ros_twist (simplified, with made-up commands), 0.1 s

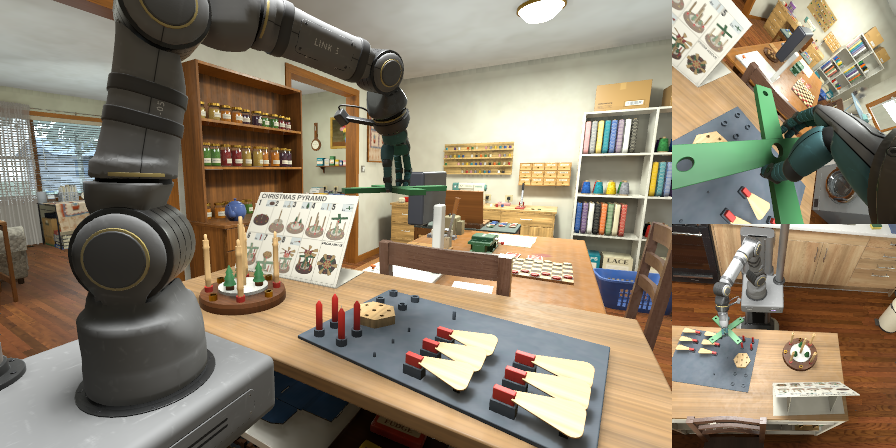R 490 -138 1158, 0 0 -100, 100 -3 0, 49, tips 12 9 105, 20 70 106, 6 71 105. Base. Camera -147 -400 1190, 84 53 -16, 53 -85 0

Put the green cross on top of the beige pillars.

twist: {linear: {x: 0.000, y: 0.000, z: 0.000}, angular: {x: 0.00, y: 0.00, z: 0.00}}
gripper: {position: 0.034}
thumb: {thumb_x: 0.000, thumb_y: 0.000, thumb_z: 0.000}
index: {index_x: 0.000, index_y: 0.000, index_z: 0.000}
middle: {middle_x: 0.000, middle_y: 0.000, middle_z: 0.000}
cmd_vel: {linear: {x: -0.003, y: 0.298}, angular: {z: 0.01}}
